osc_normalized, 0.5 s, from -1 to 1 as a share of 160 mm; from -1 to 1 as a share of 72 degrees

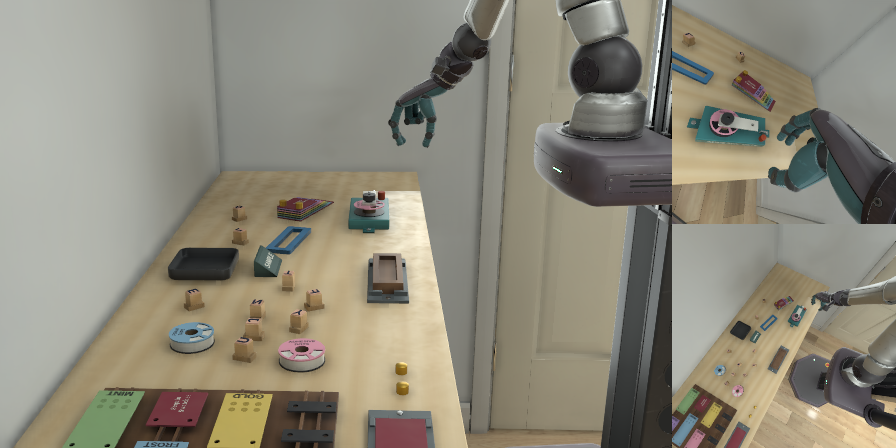R 323 -333 162, 0 0 -100, 84 -54 0, 41, tips 15 18 124, 24 74 126, 6 75 125, -10 40 66, -21 39 60. Base. Camera 580 1262 516, -5 -95 -32, -100 6 -1

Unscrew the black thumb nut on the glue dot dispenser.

[0.369, 0.212, -0.193, 0.002, 0.002, -0.268, 0.22, 0.000, 0.009, 0.003, -0.001, 0.003, -0.003, -0.001, 0.004, -0.003, 0.000, 0.006, 0.000, 0.003, -0.001, -0.001, 0.000, 0.000, 0.000]
